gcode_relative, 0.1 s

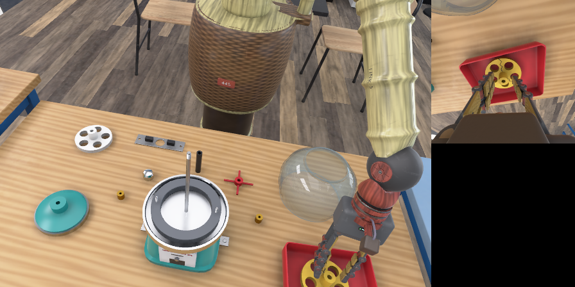R 725 373 782, 26 -1 -96, 6 100 0, 45. Base. Camera 1051 134 1422, -68 -11 -73, -26 96 9

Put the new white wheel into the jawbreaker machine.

G91 G1 X-2.4 Y-6.5 Z17.4 A0.0 B0.0 C-1.5 S44.8
